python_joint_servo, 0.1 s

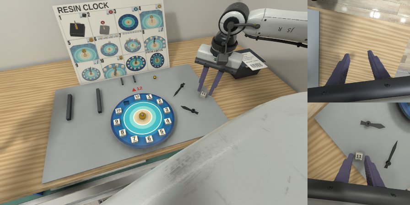R joints 91 86 -97 115 -92 85 -91, 362 -420 47, 0 0 -100, 87 50 0, 32. L joints 110 52 -110 89 -78 86 -142, 505 316 127, 1 0 -100, -5 100 0, 50. Torso joints 359. Base. Head -32 52. Camera 134 -40 471, 52 -33 -79, -53 -85 0
right.servo_j([1.595, 1.496, -1.688, 2.007, -1.607, 1.488, -1.583])
right.gripper.move(0.032)
left.servo_j([1.928, 0.899, -1.920, 1.555, -1.353, 1.506, -2.476])
left.gripper.move(0.050)
torso.move(0.359)
base.move(0.000, 0.000, 0.000)
head.move(-0.557, 0.908)

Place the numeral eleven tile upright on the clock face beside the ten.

right.servo_j([1.578, 1.493, -1.697, 2.004, -1.619, 1.465, -1.581])
